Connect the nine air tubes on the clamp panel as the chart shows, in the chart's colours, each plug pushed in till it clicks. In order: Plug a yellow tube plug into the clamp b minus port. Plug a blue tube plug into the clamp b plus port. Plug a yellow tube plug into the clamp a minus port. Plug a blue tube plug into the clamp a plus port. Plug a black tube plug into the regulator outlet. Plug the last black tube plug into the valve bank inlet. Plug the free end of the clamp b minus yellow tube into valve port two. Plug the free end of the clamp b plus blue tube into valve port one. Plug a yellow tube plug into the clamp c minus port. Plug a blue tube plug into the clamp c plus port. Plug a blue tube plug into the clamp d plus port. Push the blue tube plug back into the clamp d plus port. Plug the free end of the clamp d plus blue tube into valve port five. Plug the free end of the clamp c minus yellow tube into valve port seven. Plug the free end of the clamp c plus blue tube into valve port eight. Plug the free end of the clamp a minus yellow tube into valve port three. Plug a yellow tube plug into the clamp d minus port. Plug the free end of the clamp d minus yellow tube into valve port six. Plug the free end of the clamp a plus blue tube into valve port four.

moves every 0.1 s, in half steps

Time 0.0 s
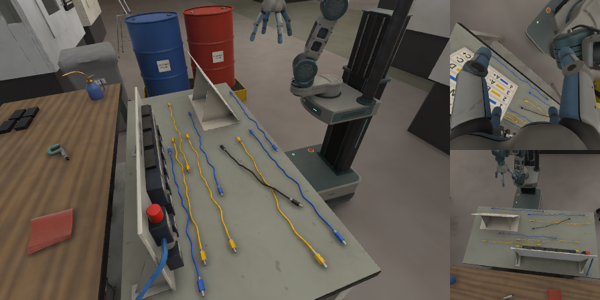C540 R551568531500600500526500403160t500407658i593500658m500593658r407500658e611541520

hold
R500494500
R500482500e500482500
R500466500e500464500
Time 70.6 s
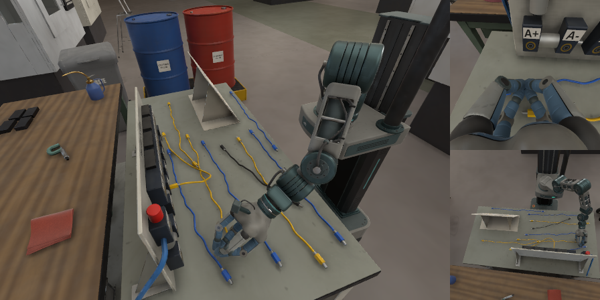C540 R491644320427560467510556582000t500490657i510500657m500510656r490500657e565546367

R530488523503464495500t500482501i516500500m500517501r484500500
R526488522503460495500t500485501i515500501r485500501
R522488521503460495500
R517488518504460493500t500498500m500504500
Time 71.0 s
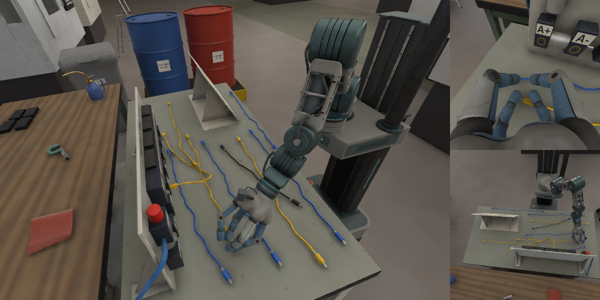C540 R497642324441564451489554584032t500474657i525500657m500525658r475500657e559538378

R515488515504460493500
R509488516503460495500
R505488515503460495500
R501488513505458495500
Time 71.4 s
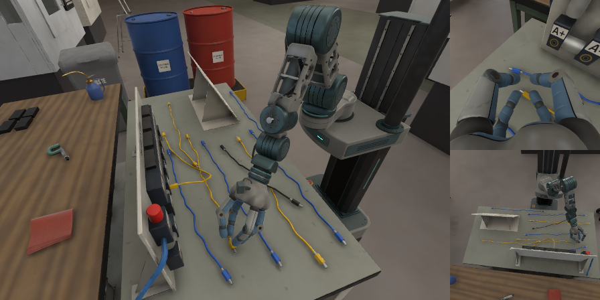C540 R499640326458568439468552579033t500474658i526500657m500526657r474500657e550533392

R498488512505458495500
R492490511503460495500
R486490509503460496500e453510539
R482490508505460497500e452514533
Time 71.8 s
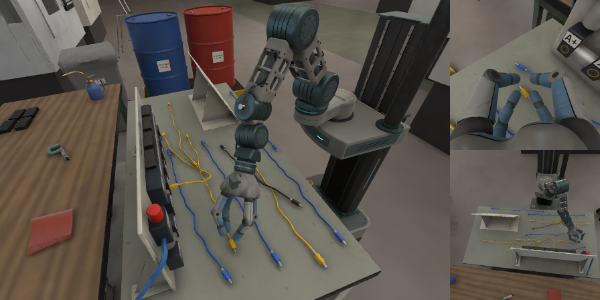C540 R498638328478571433448550569033t500474658i526500657m500526657r474500657e541533402

R480492506505460497500
R474492509505460497500
R470494506505462497500
R475494501504470499500
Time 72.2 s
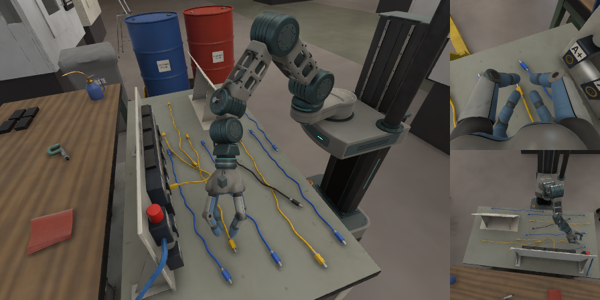C540 R493636329497574432431548555033t500474658i526500657m500526657r474500657e531538407

R481496502502480500500
R489498502502488500500
R494498501500492500500
R496500501
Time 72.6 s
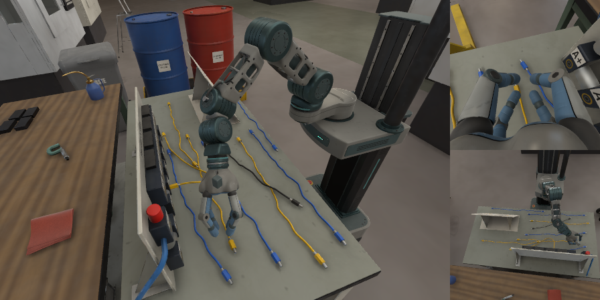C540 R491636329503574433427547549033t500474658i526500657m500526657r474500657e527541408

R496500501500498500500
hold
hold
hold
hold
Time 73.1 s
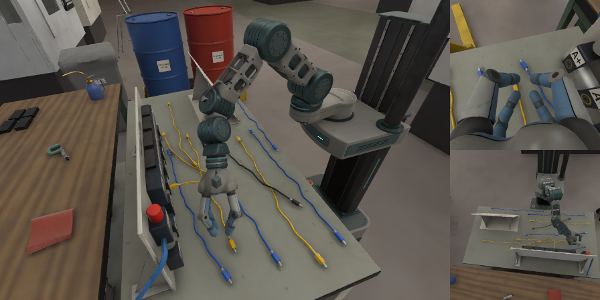C540 R491636329503574433426547549033t500474658i526500657m500526657r474500657e526541408

R499506484502490500500
R500512463502482500500
R500518449504476499500
R502518443504472499500
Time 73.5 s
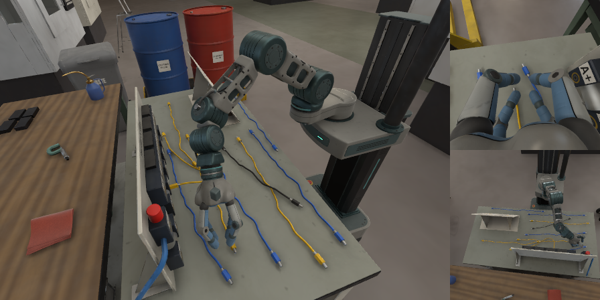C540 R491639322513576436421546539033t500474658i526500657m500526657r474500657e523548404

R500518441504470501500
R500522443502472502500
R500524449502476502500
R501524457502480500500
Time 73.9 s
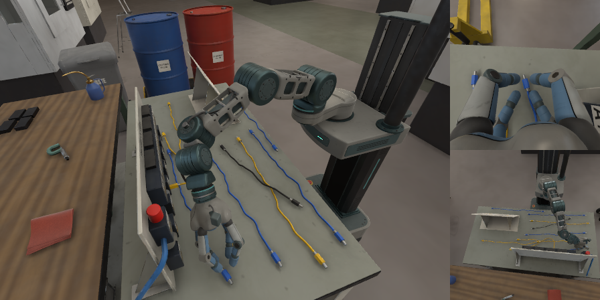C540 R492643311524578442414545524033t500474658i526500657m500526657r474500657e519565395

R502530472500488500500
R501536484
R500530490498498502500
R499524496
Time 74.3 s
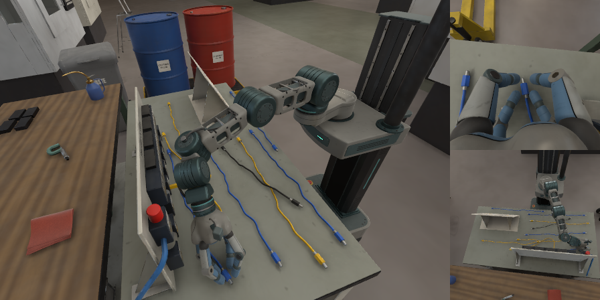C540 R492650307526578443413544520033t500474658i526500657m500526657r474500657e518581392

R498514498
R498504500
hold
hold
Rt500505500i495500500m500495500r505500500
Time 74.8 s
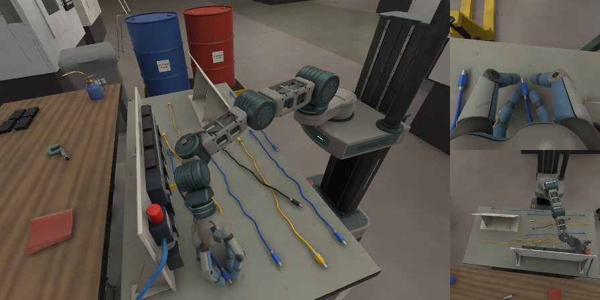C540 R492651307526578443413544520033t500474658i526500657m500526657r474500657e518584392

R500502500
R500504500t500506500m500495500
R500504500t500506500i495500500m500495500r505500500
Rt500506500i495500500m500495500r505500500
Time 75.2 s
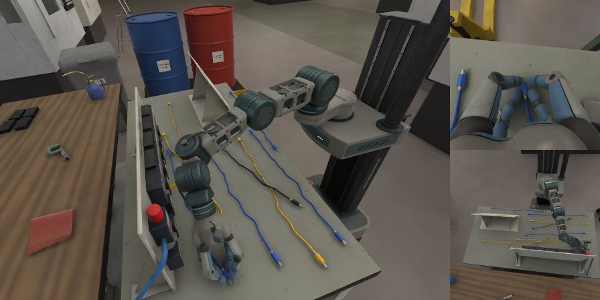C540 R492652307526578443413544520019t500482658i520500657m500520658r479500658e518584392

R500502500t500506500i495500500m500495500r505500500
Rt500506499i495500500m500494499r506500499
Rt500506500i495500500m500493499r507500499
R500500498t500505500i495500500m500492499r507500499
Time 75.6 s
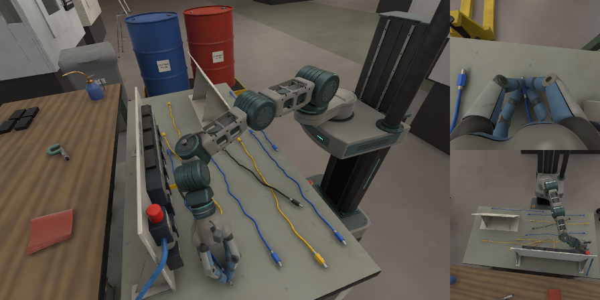C540 R492652307526578443413544520011t500489658i514500658m500519659r480500659e518584392

Rt500505500i495500500m500492499r508500499
Rt500505500i495500500m500490498r509500498
Ri494500499m500489497r511500497
R500502500t500503499i493500499m500488497r512500497
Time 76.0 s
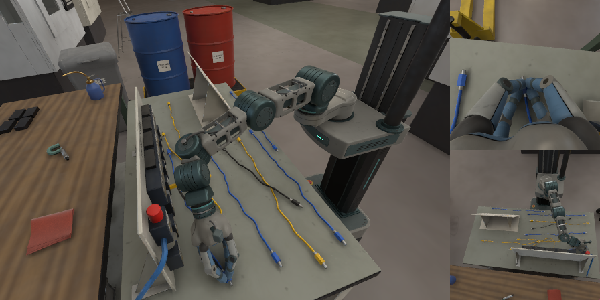C540 R492651307526578443413544520007t500492659i513500659m500518661r481500661e518584392

R502500500m500487497r512500497
R502496498t500503498i495500498m500489496
R502492498t500506497i490500495m500485493r514500493
R500482500t500509495i486500492m500481490r519500490
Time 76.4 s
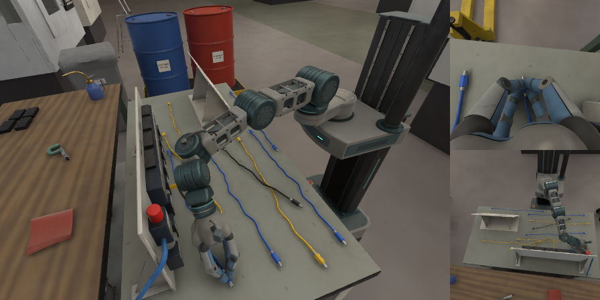C540 R492650307526578443413544520006t500492659i511500659m500517662r482500662e518583391

R498474502t500513492i480500488m500474485r525500485
R500468502t500514492i479500487m500477486r523500487
R500470500m500481489r520500489
R502480500i479500488
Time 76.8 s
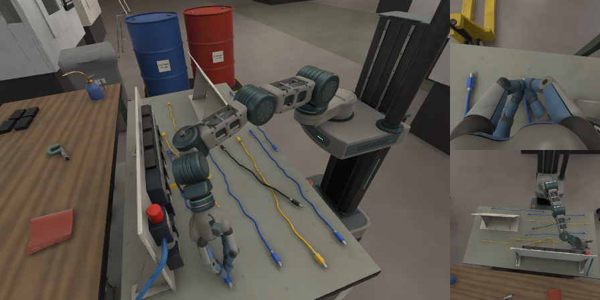C540 R492644307526578443413544520000t500493658i511500659m500509658r488500659e518580392

R500492500
hold
R500500500
hold
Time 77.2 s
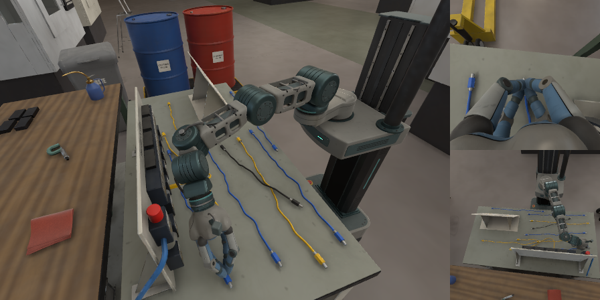C540 R492644307526578443413544520000t500493658i511500659m500509658r488500659e518580392

R499496506498504498500t500510494i482500489m500485490r517500490e499466514
R498490520498512498500t500499497i495500494m500498495r504500494e498422536
R498484538498518500500t500486501i510500498m500512499r491500498e501406551
R497482553498522500500t500483500i515500499m500517500r486500499
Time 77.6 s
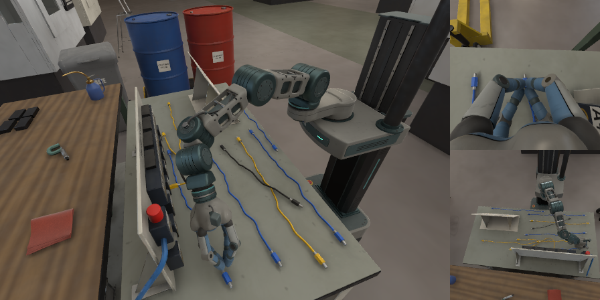C540 R492642312522577440415546528011t500485658i516500657m500515656r484500656e517568398

R498480559498526500500t500485501
R497478561496530499500
R499478563496530499500
R499484553498524500500m500501500
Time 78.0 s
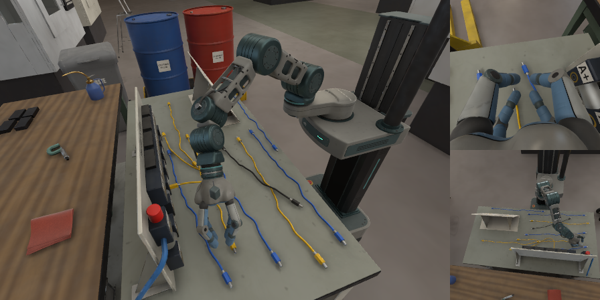C540 R491637325508575434423547543033t500474658i526500657m500526657r474500657e522550410

R500488537500516500500
R501494523500510500500
R499496514500506500500
hold
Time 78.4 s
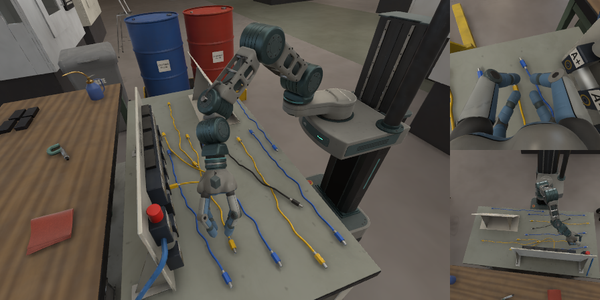C540 R490636329504574433426547548033t500474658i526500657m500526657r474500657e524545414

R500498502
R500500500500500500500
hold
R500500500
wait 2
R501508476502490500500
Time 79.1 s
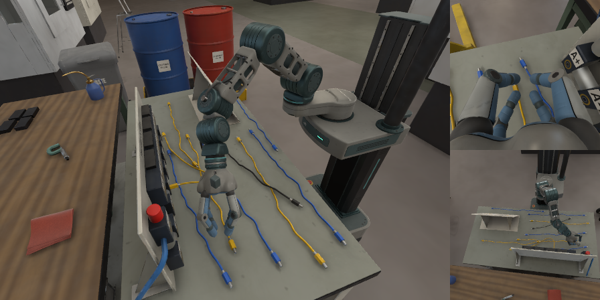C540 R490636329504574433426547548033t500474658i526500657m500526657r474500657e524545414

R502516449504478501500
R505524429504470499500
R503526425504470499500
R503528427504470501500
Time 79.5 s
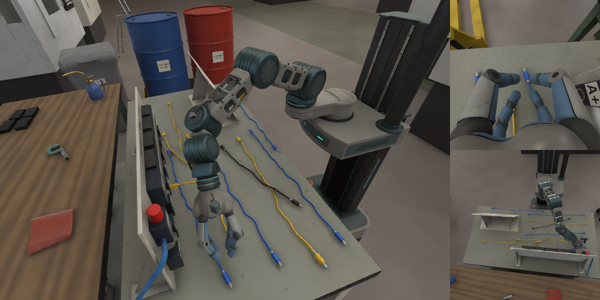C540 R492641315518577439418546533033t500474658i527500657m500526657r474500657e520557404

R504530433504472503500
R504536452502482502500
R504540472500492502500
R501534488
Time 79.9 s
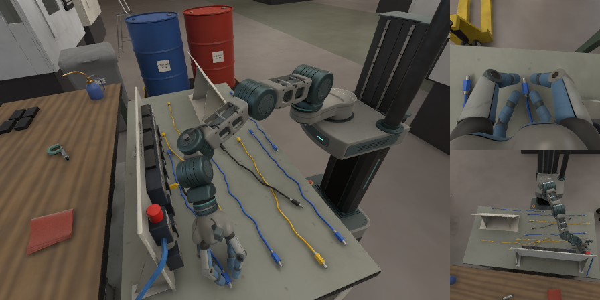C540 R493649306524578442414544524033t500474658i527500657m500526657r474500657e518576393

R499526496
hold
R498504500
hold
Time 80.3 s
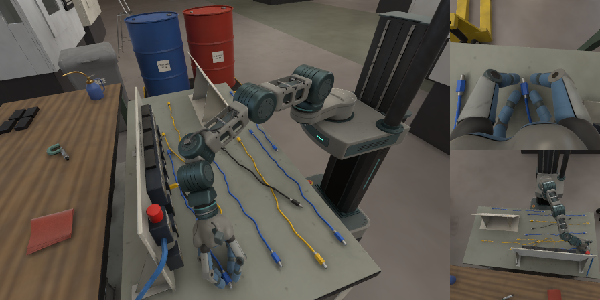C540 R493651306524578442414544524033t500474658i527500657m500526657r474500657e518579392

hold
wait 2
R500502500t500506500i495500500m500495500r504500500
hold
R500502500t500506499i495500500m500495500r504500500
